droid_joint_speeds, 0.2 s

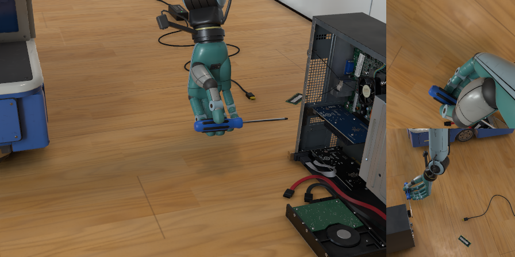R joints -87 83 39 39 -57 31 -41, 426 582 92, 89 -1 -46, -46 -2 -89, 20, tips 17 37 148, 25 74 149, 5 75 149, -15 72 145, -33 73 130. Camera 1283 236 573, -83 29 -47, 32 95 3

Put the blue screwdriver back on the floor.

[-0.19, 0.44, -0.20, -0.38, -0.27, 0.67, 0.26, 0.95, 0.006, 0.001, 0.000, 0.000, 0.000, 0.000, 0.000, 0.000, 0.000, 0.000, 0.000, 0.000, 0.000, 0.000, 0.000]
